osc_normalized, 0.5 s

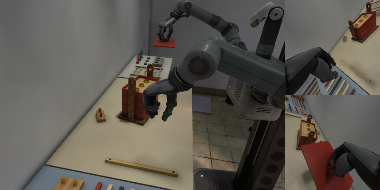R 480 -422 348, 0 0 -100, 88 48 0, 15, tips 17 31 123, 25 64 124, 6 63 124, -14 43 56. L 482 418 305, 0 0 -100, -88 48 0, 19, tips 17 -29 124, 25 -65 125, 6 -65 124, -13 -40 67. Base. Camera 486 941 636, 8 -88 -46, -99 -11 4

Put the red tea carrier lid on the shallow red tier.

[0.001, 0.003, -0.005, 0.000, 0.000, 0.000, 1.00, 0.000, 0.000, 0.000, 0.000, 0.000, 0.000, 0.000, 0.000, 0.000, 0.000, 0.000, 0.000, -0.003, 0.003, -0.001, 0.000, 0.000, 0.000, 0.60, 0.000, 0.000, 0.000, 0.000, 0.000, 0.000, 0.000, 0.000, 0.000, 0.000, 0.000, 0.000, 0.000, 0.000, -0.402]
